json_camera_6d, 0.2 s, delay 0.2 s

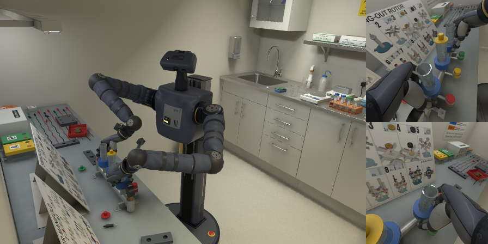R -367 176 1360, -20 98 0, -91 -19 37, 40, tips 15 10 125, 15 85 125, 7 45 64, -10 43 56, -22 42 51. L -256 247 1198, 4 70 71, 98 9 -15, 40, tips 15 -10 124, 15 -84 126, 6 -45 63, -10 -42 56, -22 -42 51. Base. Camera 793, 4 -93 -38
{"right": {"position": [-0.367, 0.176, 1.360], "rotation": [-0.358, -0.073, -0.931, -0.911, -0.190, 0.366], "gripper": 0.040, "thumb": [0.015, 0.010, 0.125], "index": [0.015, 0.085, 0.125], "middle": [0.007, 0.045, 0.064], "ring": [-0.010, 0.043, 0.056], "little": [-0.022, 0.042, 0.051]}, "left": {"position": [-0.256, 0.247, 1.198], "rotation": [0.172, -0.708, 0.685, 0.984, 0.093, -0.150], "gripper": 0.040, "thumb": [0.015, -0.010, 0.124], "index": [0.015, -0.084, 0.126], "middle": [0.006, -0.045, 0.063], "ring": [-0.010, -0.042, 0.056], "little": [-0.022, -0.042, 0.051]}, "base": [0.000, 0.000, 0.000]}

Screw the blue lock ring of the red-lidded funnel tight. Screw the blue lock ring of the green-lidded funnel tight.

{"right": {"position": [-0.371, 0.175, 1.361], "rotation": [0.288, -0.041, -0.957, -0.954, 0.079, -0.291], "gripper": 0.044, "thumb": [0.015, 0.007, 0.124], "index": [0.015, 0.086, 0.125], "middle": [0.007, 0.044, 0.073], "ring": [-0.010, 0.041, 0.061], "little": [-0.022, 0.041, 0.057]}, "left": {"position": [-0.252, 0.246, 1.199], "rotation": [-0.456, -0.689, 0.564, 0.857, -0.169, 0.487], "gripper": 0.044, "thumb": [0.015, -0.006, 0.124], "index": [0.015, -0.087, 0.126], "middle": [0.006, -0.044, 0.074], "ring": [-0.010, -0.040, 0.063], "little": [-0.021, -0.039, 0.058]}, "base": [0.000, 0.000, -0.001]}
